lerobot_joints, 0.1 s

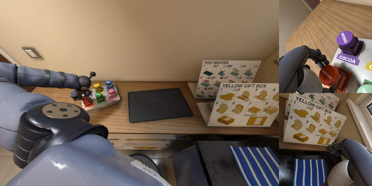R joints 58 105 -32 132 -86 73 -146, 379 -381 370, 0 0 -100, 100 0 0, 96, tips 15 -12 123, 21 106 124, 4 106 125, -13 107 122, -28 104 102. L joints 45 108 -84 124 51 -79 142, 226 582 101, 1 0 -100, 33 -94 0, 51, tips 15 -14 124, 23 -80 125, 6 -80 125, -10 -40 66, -22 -39 59. Torso joints 838. Base. Head 34 50. Camera 114 42 635, 53 35 -77, 55 -83 0
{"right_j1.pos": 57.9, "right_j2.pos": 105.1, "right_j3.pos": -32.3, "right_j4.pos": 131.6, "right_j5.pos": -86.3, "right_j6.pos": 72.8, "right_j7.pos": -145.8, "right_grip.pos": 100, "right_thumb_x.pos": 14.9, "right_thumb_y.pos": -12.0, "right_thumb_z.pos": 123.1, "right_index_x.pos": 21.1, "right_index_y.pos": 105.6, "right_index_z.pos": 124.2, "right_middle_x.pos": 4.0, "right_middle_y.pos": 106.3, "right_middle_z.pos": 125.3, "right_ring_x.pos": -12.5, "right_ring_y.pos": 106.7, "right_ring_z.pos": 121.6, "right_little_x.pos": -28.2, "right_little_y.pos": 104.4, "right_little_z.pos": 102.2, "left_j1.pos": 45.4, "left_j2.pos": 108.3, "left_j3.pos": -84.2, "left_j4.pos": 124.2, "left_j5.pos": 50.7, "left_j6.pos": -79.0, "left_j7.pos": 141.9, "left_grip.pos": 53, "left_thumb_x.pos": 14.7, "left_thumb_y.pos": -14.0, "left_thumb_z.pos": 124.0, "left_index_x.pos": 23.3, "left_index_y.pos": -79.9, "left_index_z.pos": 125.3, "left_middle_x.pos": 6.4, "left_middle_y.pos": -80.2, "left_middle_z.pos": 125.3, "left_ring_x.pos": -9.9, "left_ring_y.pos": -40.0, "left_ring_z.pos": 66.0, "left_little_x.pos": -21.7, "left_little_y.pos": -38.9, "left_little_z.pos": 59.4, "t1.pos": 838.0, "forward.pos": 0.0, "left.pos": 0.0, "turn_left.pos": 0.0, "pan.pos": 33.5, "tilt.pos": 50.4}

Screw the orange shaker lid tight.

{"right_j1.pos": 58.0, "right_j2.pos": 105.4, "right_j3.pos": -32.5, "right_j4.pos": 131.7, "right_j5.pos": -86.1, "right_j6.pos": 72.6, "right_j7.pos": -145.9, "right_grip.pos": 100, "right_thumb_x.pos": 14.9, "right_thumb_y.pos": -12.0, "right_thumb_z.pos": 123.1, "right_index_x.pos": 21.1, "right_index_y.pos": 105.6, "right_index_z.pos": 124.2, "right_middle_x.pos": 3.9, "right_middle_y.pos": 106.3, "right_middle_z.pos": 125.3, "right_ring_x.pos": -12.6, "right_ring_y.pos": 106.7, "right_ring_z.pos": 121.6, "right_little_x.pos": -28.2, "right_little_y.pos": 104.3, "right_little_z.pos": 102.2, "left_j1.pos": 47.0, "left_j2.pos": 104.1, "left_j3.pos": -81.9, "left_j4.pos": 119.5, "left_j5.pos": 59.2, "left_j6.pos": -87.2, "left_j7.pos": 150.0, "left_grip.pos": 53, "left_thumb_x.pos": 14.7, "left_thumb_y.pos": -13.7, "left_thumb_z.pos": 124.0, "left_index_x.pos": 23.3, "left_index_y.pos": -80.1, "left_index_z.pos": 125.3, "left_middle_x.pos": 6.3, "left_middle_y.pos": -80.2, "left_middle_z.pos": 125.2, "left_ring_x.pos": -9.9, "left_ring_y.pos": -39.9, "left_ring_z.pos": 66.0, "left_little_x.pos": -20.8, "left_little_y.pos": -39.5, "left_little_z.pos": 59.9, "t1.pos": 838.1, "forward.pos": 0.0, "left.pos": 0.0, "turn_left.pos": 0.0, "pan.pos": 33.5, "tilt.pos": 50.4}
